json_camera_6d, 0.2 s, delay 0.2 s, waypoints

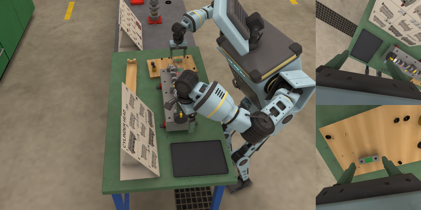R 137 -333 1916, 3 69 73, -99 9 -5, 77. L 112 60 1169, 4 69 72, -36 -67 65, 110. Base. Camera 1229, -4 -69 -72
{"right": {"position": [0.137, -0.333, 1.916], "rotation": [0.098, 0.721, -0.686, -0.995, 0.091, -0.046], "gripper": 0.077}, "left": {"position": [0.112, 0.060, 1.169], "rotation": [-0.934, 0.282, -0.221, -0.356, -0.667, 0.654], "gripper": 0.110}, "base": [0.000, 0.000, 0.000]}

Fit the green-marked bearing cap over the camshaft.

{"right": {"position": [0.138, -0.316, 1.936], "rotation": [0.098, 0.721, -0.686, -0.995, 0.091, -0.046], "gripper": 0.077}, "left": {"position": [0.111, 0.060, 1.169], "rotation": [-0.934, 0.282, -0.221, -0.356, -0.666, 0.655], "gripper": 0.110}, "base": [0.000, -0.001, 0.000]}
